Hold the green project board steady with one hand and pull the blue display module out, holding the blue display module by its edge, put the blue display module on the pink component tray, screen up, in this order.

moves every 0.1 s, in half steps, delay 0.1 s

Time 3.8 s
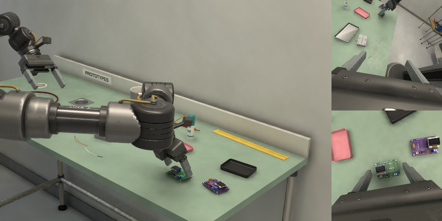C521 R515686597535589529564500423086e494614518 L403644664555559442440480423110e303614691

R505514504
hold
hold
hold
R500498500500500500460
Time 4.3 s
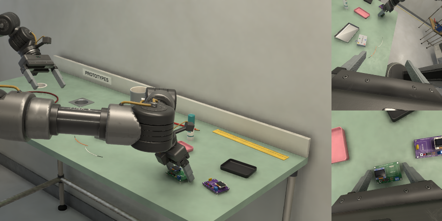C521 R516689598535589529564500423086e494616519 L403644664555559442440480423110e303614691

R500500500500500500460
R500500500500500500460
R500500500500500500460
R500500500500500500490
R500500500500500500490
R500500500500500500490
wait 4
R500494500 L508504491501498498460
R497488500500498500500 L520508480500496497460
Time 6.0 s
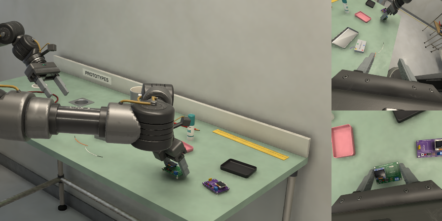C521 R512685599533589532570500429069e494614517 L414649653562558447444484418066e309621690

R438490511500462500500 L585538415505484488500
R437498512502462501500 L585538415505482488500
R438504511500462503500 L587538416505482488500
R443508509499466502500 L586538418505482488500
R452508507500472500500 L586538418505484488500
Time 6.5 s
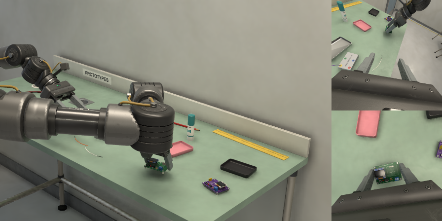C521 R497684602521589541588500453069e494614515 L434658633574553458455492411066e327634683

R464508506500478500500 L584540419505484488500
R476504503500486500500 L583542424505484488500
L581546432503486490500
L575548446504490493500
R500500500 L565548463
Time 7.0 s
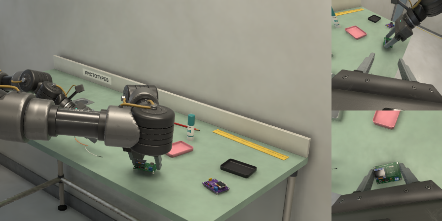C521 R489685603515589543595500469069e494615515 L455668613583547470466498406066e345647669

L553548474
L539538486
L525526492
L511512499
hold
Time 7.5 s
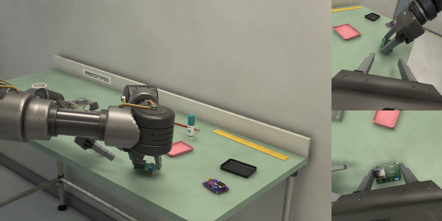C521 R489685603515589543595500468069e494615515 L467678607584546472468500405066e354652659

L500500500
hold
hold
R500504500 L507504498
R500510500e501496498 L517510496
R500516500e500504500 L532520490
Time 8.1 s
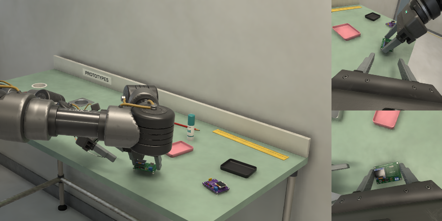C521 R489685603515589543595500468069e494616515 L468678607584546472469500405066e354653658

R500518500e500506500 L543528487
R498516499 L551532483
R500510500 L551530483
L547526485
L537520487
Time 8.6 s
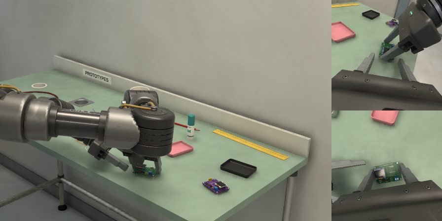C521 R489689603515589543595500468069e494616515 L479685604584546472468500405066e362653649

L525514492
L514506496
L506502500
hold
L500500500
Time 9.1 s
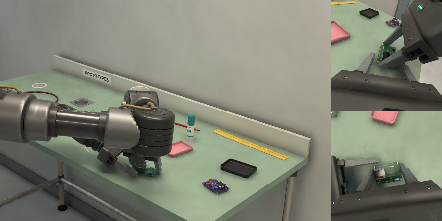C521 R489689603515589543595500468069e494617515 L485688602584546472468500405066e367652643

R498500499500500500510 L500500500500500500460
R498500499500500500509 L500500500500500500460
L498500499500500500460
L500500500500500500460
L500500500500500500490
L499500502500500500490
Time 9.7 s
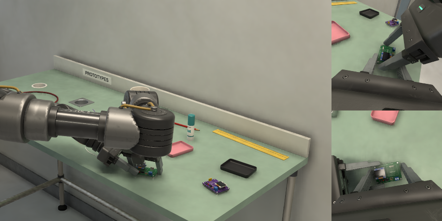C521 R489689603515589543595500468078e494617515 L485688602584546472468500405049e367652643

R500498500 L499500502500500500490
R498490496
R496480492 L500500500
R492468488
R488462487500500500460
R481462492502500501460
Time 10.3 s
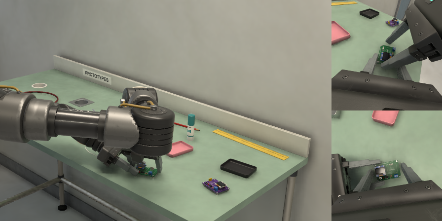C521 R489686601515589543595500468078e494615513 L485688602584546472468500405049e367652643

R477470499503500500460
R479480503501500498462
R486488504
R493494502
hold
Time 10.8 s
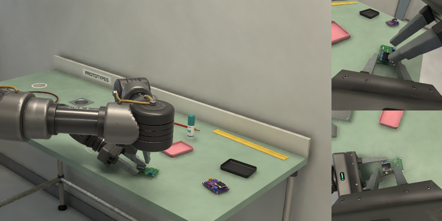C521 R484679601515588544595500468035e494612513 L485688602584546472468500405049e367652643

hold
hold
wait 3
R500506503
R502512507
R504520511
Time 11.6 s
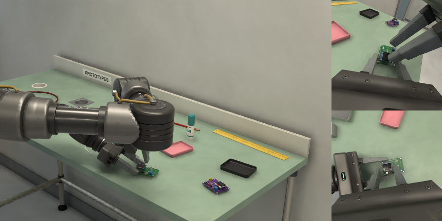C521 R484680601515588544595500468035e494612514 L485688602584546472468500405049e367652643

R504524514
R504526514
R502524513
R504518508
R500512506
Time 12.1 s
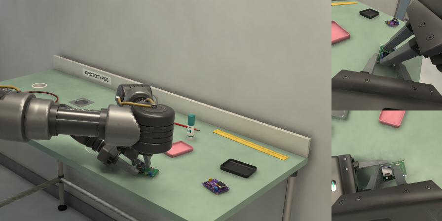C521 R485686604515588544595500468035e494615516 L485688602584546472468500405049e367652643

hold
hold
hold
R500500500500502500492
hold
hold
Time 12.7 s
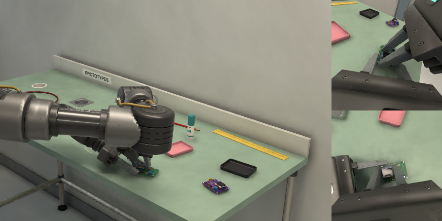C521 R485687605515588544595500468035e494616517 L485688602584546472468500405049e367652643

R500500500500500500492
hold
hold
R500500500500500500492
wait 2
R500496500 L500502500
R500494500
R500490500 L500504500
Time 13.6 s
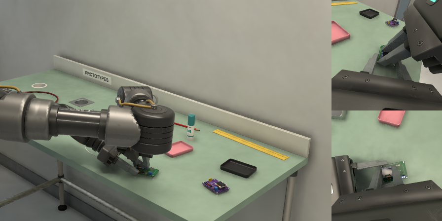C521 R485686605515588544595500468026e494616517 L485688602584546472468500405049e367652643

R499486502
R499480502
R499474502
R500476500
R500478500
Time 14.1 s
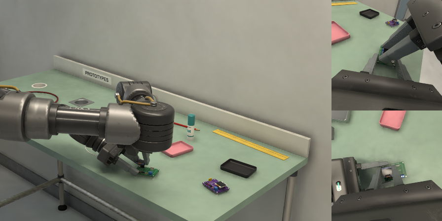C521 R485682605516588544595500468026e494614517 L485688602585545472469500405049e367653643

R500486500
hold
hold
hold
R507494501 L499502502
R516486503 L499502502500500500515
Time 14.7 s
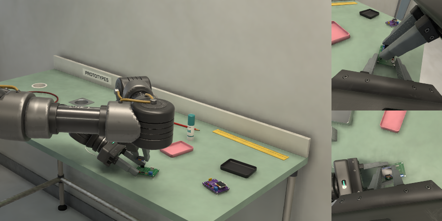C521 R485680605515588544595500468026e494613517 L485688602585545472468500405049e367653643

R531480516503500500500
R544476535506500500500e501488508
R554478559508498496500e502488525 L500500497
R559484576510498495500 L498500496
R560492587511500496500 L494498498
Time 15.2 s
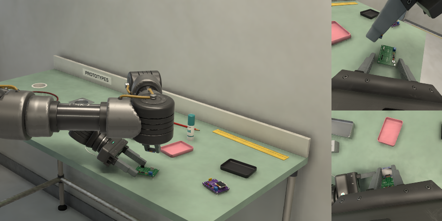C521 R495675613516587547595500468026e494611519 L485688602585545472469500405064e366653643

R563494593511500496500 L488494505
R558496586511500496500 L475486511
R549496575510500495500 L463478513
R534498555508500496500 L453470515
R521496537 L446462517
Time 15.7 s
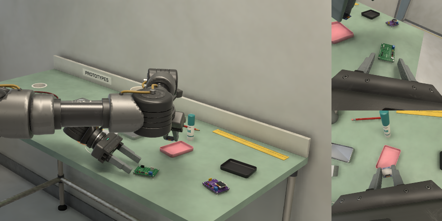C521 R509674633518582554595500469026e493612533 L479685604585545472469500405064e363653648

R511498518 L440454518
L439450519
L439446519
L438444521
L438442521
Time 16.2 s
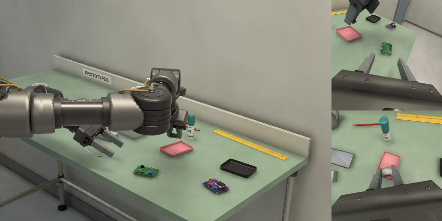C521 R511674636518581555595500469026e493613537 L464673608585545472469500405064e353651660

L439444519
L443448517
L450456515
L466468513
L478480507
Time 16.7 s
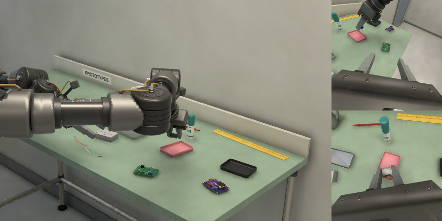C521 R511674636518581555595500469026e493613537 L450661613585545472469500405064e344645671

L490490502
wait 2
L500500500
hold
R500504503
R504512508
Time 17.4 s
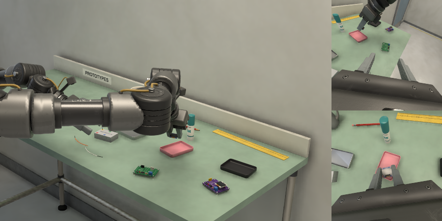C521 R511674636518581555595500469026e493613537 L449659614585545472468500405064e342643673

R505526515
R510540522
R509548523
R507548519
R505540512
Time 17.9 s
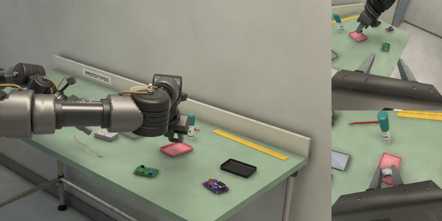C521 R513681640518581555595500469026e491616541 L449659614585545472468500405064e342643673

R502530507
R500518503
R500510500
R500504500501500498510
R500502500500500500508
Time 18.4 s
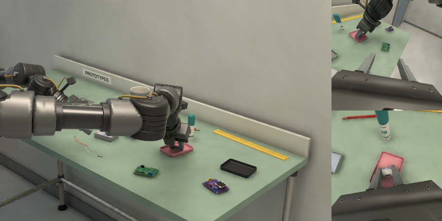C521 R513688642518581555595500469026e491620543 L449659614585545472468500405064e342643672

hold
R500498500
hold
hold
hold
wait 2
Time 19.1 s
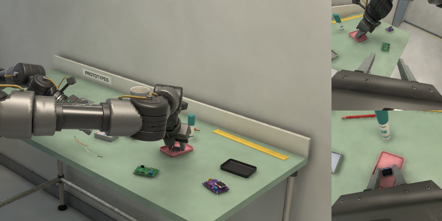C521 R513688642518581555595500469034e490620544 L449659614585545472468500405064e342643673

R498490499
R498478496
R495458488
R488448477
R477448456497500500500
R465458439493500502540
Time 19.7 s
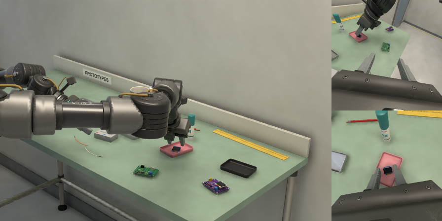C521 R512681640518581556595500469034e492617541 L449659614585545472468500405064e342643673

R455474423492500504540e512472439
R451484416492500504540
R449494409492500504534
R449498409492500504500
R447502408490500505500
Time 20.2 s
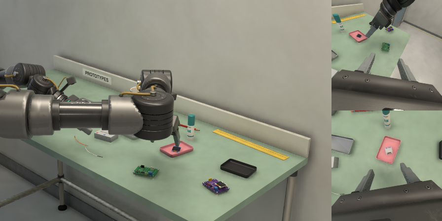C521 R502674622517584551595500468081e494611526 L449659614585545472468500405064e342643672

R447502411489500504500
R452506417490502502500
R459512431492500504500
R472526455495500503500
R484534481496500502500
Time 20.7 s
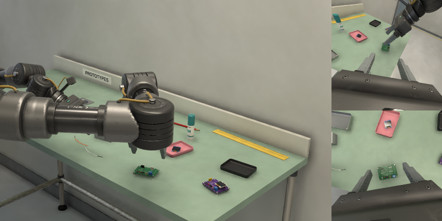C521 R490675601516588545595499468086e494611512 L449659614585545472468500405064e342643672

R494534500
R501524508
R500514506499500502500
hold
R500500500
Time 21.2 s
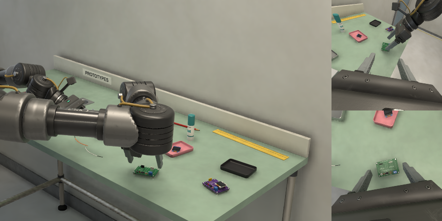C521 R488682600515589543595500468086e494614512 L449659614585545472468500405064e342643673

R500500500
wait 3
R500504503
R502512507
R504520511
R505526512
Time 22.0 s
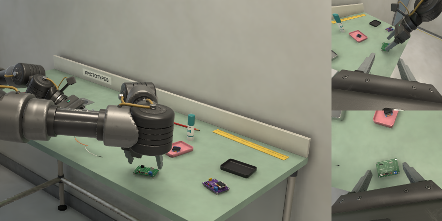C521 R488683600515589543595500468086e494614512 L449659614585545472468500405064e342643673

R505526512
R504522511
R502516507
R499510504
R500504503
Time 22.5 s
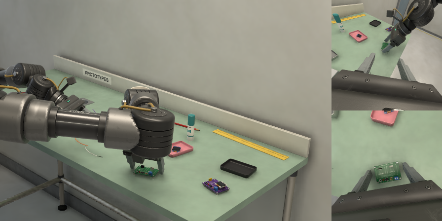C521 R490689603515589543595500468086e494617515 L449659614585545472468500405064e342643673

hold
hold
R500500500500500500460
R500500500500500500460
R500500500500500500460
R498498499500500500460
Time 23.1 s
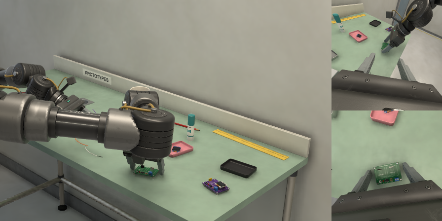C521 R490689603515589543595500468084e494618515 L449659614585545472468500405064e342643673

R498498499500500500460
R500498500500500500490
R500500500500500500490
R500500500500500500490
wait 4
R500494500
R503488500500502500500e500484503
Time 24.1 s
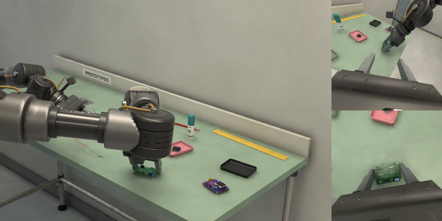C521 R490689603515589543595500468069e494618515 L449659614585545472468500405064e342643673

R511482499500506500500e500482503
R521480497500512500500
R535480493500522500500
R546480492500528500500
R556484490500534500500
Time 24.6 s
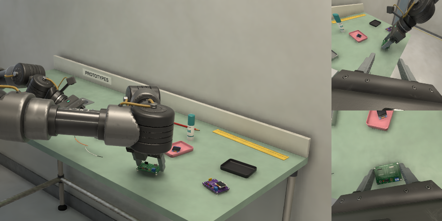C521 R494685602518589542592500460069e494615515 L449659614585545472468500405064e342643672

R562490489498538499500
R564498489498538499500
R562504489500536497500
R557508491501534498500
R546508492500530500500
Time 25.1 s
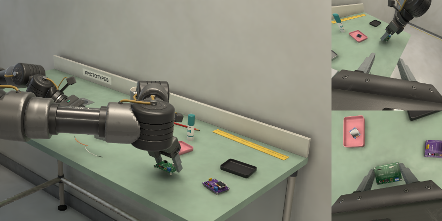C521 R508684600530589534576500435069e494613516 L449659614585545472468500405064e342643672

R534506494500522500500
R521502497500514500500
hold
R503498500
hold
